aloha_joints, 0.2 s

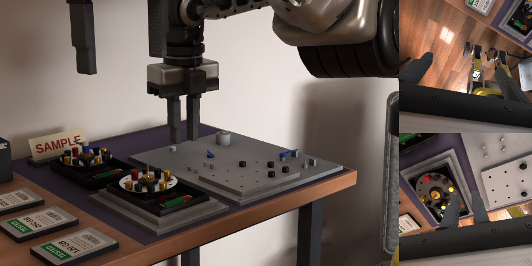R joints 93 18 -98 93 -88 83 97, 432 -22 953, 0 0 -100, -37 -93 0, 22. L joints -8 122 33 125 -51 89 -134, 298 271 1142, 0 0 -100, 0 -100 0, 110. Torso joints 429. Base. Camera -190 824 1266, 55 -79 -28, -82 -57 -1
[-0.132, 2.124, 0.570, 2.189, -0.894, 1.548, -2.333, 1.00, 1.622, 0.308, -1.702, 1.627, -1.529, 1.449, 1.689, 0.20, 0.429, 0.000, 0.000, 0.000]

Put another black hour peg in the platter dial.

[-0.132, 2.126, 0.571, 2.189, -0.894, 1.548, -2.332, 1.00, 1.619, 0.476, -1.725, 1.788, -1.558, 1.435, 1.738, 0.20, 0.429, 0.000, 0.000, 0.000]
